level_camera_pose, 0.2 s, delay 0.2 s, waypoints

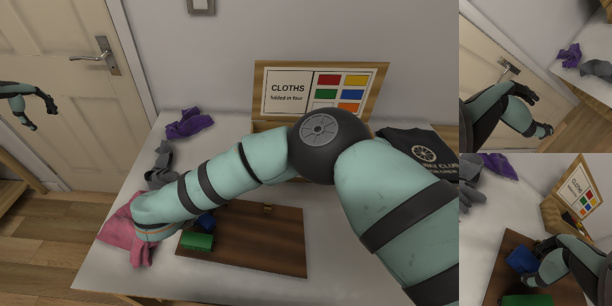R -77 515 257, -1 100 0, 63 1 77, 34, tips 12 16 104, 18 63 105, 4 62 106. L -463 320 422, 0 100 -1, -16 0 -99, 50, tips 13 -8 105, 18 -70 106, 4 -70 105. Base. Head 5 38. Camera 563, -1 73 68, 100 1 0
R481629314499600500563501577034t500500500i500500500m500500500 L384580356500600499484500401050t500500500i500500500m500500500 B500500500 E500500

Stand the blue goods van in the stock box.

R481629314499600500563501577014i500492500m500497499 L384580356500600500484500401050t500499500 E501498
